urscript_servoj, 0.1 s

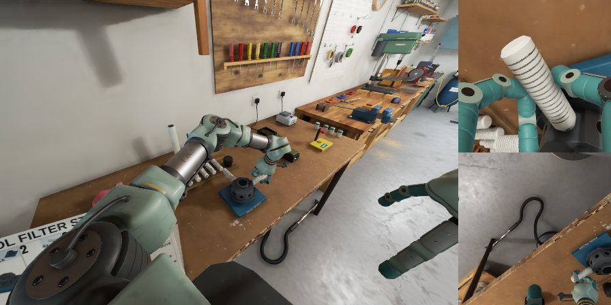R joints 110 31 -72 118 -110 133 134, 367 -118 373, 0 0 -100, 0 100 0, 142, tips 0 -82 147, 71 41 147, -71 41 147. L joints 92 25 -118 68 -120 89 -87, 626 275 67, 7 31 -95, -27 -91 -31, 17, tips 0 25 146, 7 -11 140, -3 -11 140. Torso joints 450. Base. Head 38 36. Camera 103 52 631, 63 50 -59, 61 -79 -1
servoj([1.9223, 0.5470, -1.2641, 2.0588, -1.9213, 2.3239, 2.3431]) # right
rq_move(0) # right
set_thumb([0.000, -0.082, 0.147]) # right
set_index([0.071, 0.041, 0.147]) # right
set_middle([-0.071, 0.041, 0.147]) # right
servoj([1.6104, 0.4333, -2.0613, 1.1852, -2.1004, 1.5508, -1.5113]) # left
rq_move(224) # left
set_thumb([0.000, 0.025, 0.146]) # left
set_index([0.007, -0.011, 0.140]) # left
set_middle([-0.003, -0.011, 0.140]) # left
set_torso([0.450])
set_base([0.000, 0.000, 0.0000])
set_head([0.6606, 0.6296])

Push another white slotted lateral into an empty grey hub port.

servoj([1.9236, 0.5442, -1.2616, 2.0608, -1.9196, 2.3252, 2.3488]) # right
servoj([1.6069, 0.4510, -2.0705, 1.2136, -2.0965, 1.5602, -1.5094]) # left
rq_move(229) # left
set_thumb([0.000, -0.010, 0.126]) # left
set_index([-0.016, 0.009, 0.120]) # left
set_middle([0.016, 0.009, 0.120]) # left
